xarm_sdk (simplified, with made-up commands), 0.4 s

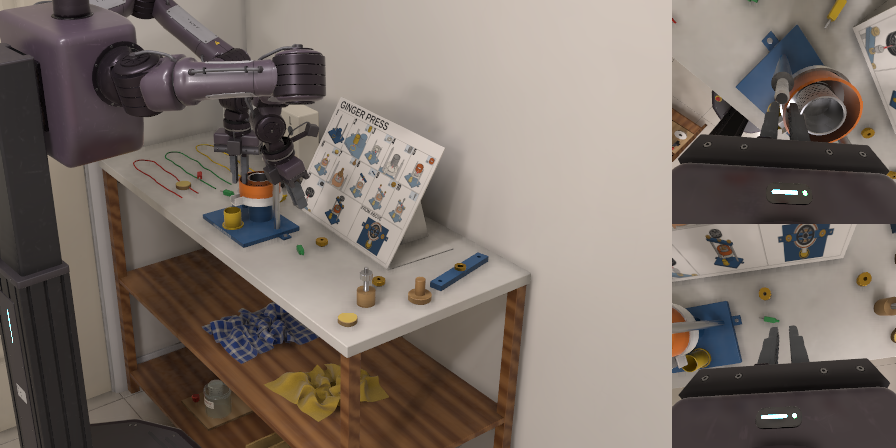R 433 -230 152, 34 -6 -94, -17 -99 0, 14. L 456 33 115, 0 0 -100, 64 -77 0, 13. Base. Camera -760 -1754 1040, 58 68 -44, 76 -65 0
right.set_servo_cartesian([432.7, -230.1, 152.3, 179.9, -20.2, -9.6])
right.set_gripper_position(105)
left.set_servo_cartesian([456.2, 33.2, 114.5, -179.8, 0.2, 39.5])
left.set_gripper_position(98)
base.move(0.0, 0.0, 0.0)

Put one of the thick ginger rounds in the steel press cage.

right.set_servo_cartesian([432.8, -230.4, 152.2, 179.9, -20.2, -9.6])
left.set_servo_cartesian([443.9, 57.7, 145.9, -179.6, 0.2, 39.5])
left.set_gripper_position(407)
